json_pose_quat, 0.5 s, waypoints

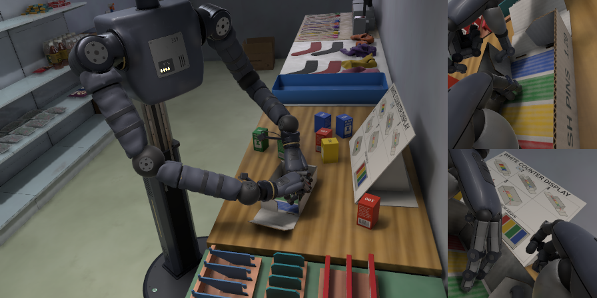R 477 183 59, 22 59 -78, 26 73 63, 30, tips 16 16 107, 16 78 108, 6 43 74, -10 40 66, -21 39 59. L 387 231 16, 3 -2 -100, -76 65 -4, 96, tips 15 10 123, 21 -106 124, 3 -102 126, -12 -107 122, -21 -38 55. Base. Camera 1106 -624 825, -68 54 -49, 67 74 -12
{"right": {"position": [0.477, 0.183, 0.059], "rotation": [0.059, 0.164, 0.928, 0.330], "gripper": 0.030, "thumb": [0.016, 0.016, 0.107], "index": [0.016, 0.078, 0.108], "middle": [0.006, 0.043, 0.074], "ring": [-0.010, 0.040, 0.066], "little": [-0.021, 0.039, 0.059]}, "left": {"position": [0.387, 0.231, 0.016], "rotation": [0.013, -0.418, 0.908, -0.014], "gripper": 0.096, "thumb": [0.015, 0.010, 0.123], "index": [0.021, -0.106, 0.124], "middle": [0.003, -0.102, 0.126], "ring": [-0.012, -0.107, 0.122], "little": [-0.021, -0.038, 0.055]}, "base": [0.000, 0.000, 0.000]}

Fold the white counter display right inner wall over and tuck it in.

{"right": {"position": [0.477, 0.109, 0.084], "rotation": [0.012, 0.043, 0.960, 0.276], "gripper": 0.029, "thumb": [0.016, 0.016, 0.106], "index": [0.016, 0.077, 0.108], "middle": [0.006, 0.043, 0.073]}, "left": {"position": [0.384, 0.235, -0.001], "rotation": [0.000, -0.420, 0.907, 0.000], "thumb": [0.016, 0.010, 0.123], "index": [0.021, -0.106, 0.125], "middle": [0.000, -0.103, 0.128], "ring": [-0.013, -0.107, 0.122]}, "base": [0.000, 0.000, 0.001]}
